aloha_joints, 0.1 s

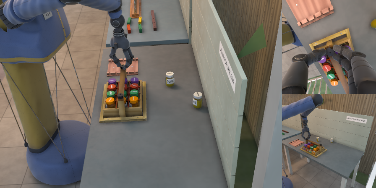R joints 118 27 -123 128 -60 8 -164, 578 -86 159, -1 0 -100, 98 -18 -1, 21, tips 0 -21 177, 15 22 178, -15 23 178. Torso joints 696. Base. Camera 1214 -1734 1185, -25 78 -58, 96 27 -6
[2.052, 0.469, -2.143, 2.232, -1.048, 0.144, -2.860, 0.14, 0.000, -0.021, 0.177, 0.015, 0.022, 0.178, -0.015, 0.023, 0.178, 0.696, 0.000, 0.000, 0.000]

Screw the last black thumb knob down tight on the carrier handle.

[2.036, 0.477, -2.123, 2.230, -1.066, 0.140, -2.601, 0.03, 0.000, -0.002, 0.168, 0.015, 0.004, 0.172, -0.015, 0.005, 0.172, 0.696, 0.000, 0.000, 0.000]
